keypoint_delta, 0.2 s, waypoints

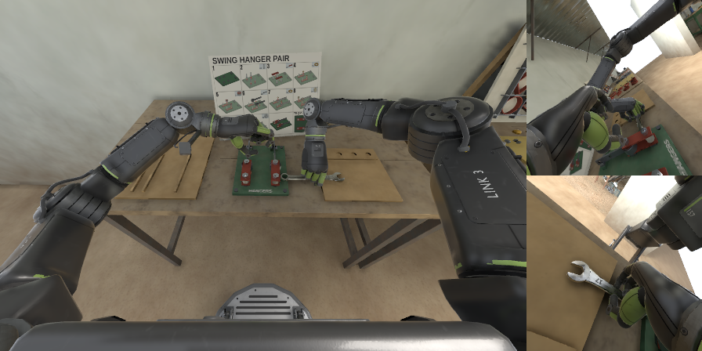R 172 469 375, -1 100 -2, -1 -2 -100, 2, tips 18 35 105, 18 61 107, 6 43 65, -9 40 58, -21 41 53. L 3 334 371, 61 79 0, -79 61 1, 16, tips 17 -25 106, 17 -69 108, 6 -43 74, -10 -41 66, -21 -39 59. Base. Head 0 50. Camera 463, 0 77 64, 100 0 0

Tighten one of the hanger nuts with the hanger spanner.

R500485500500500495500500505t502512494i503487493m500501498r500500499l500501499 L500500499495504501502499502t500500500i500501500m500500500r500500500l500500499 B500500500
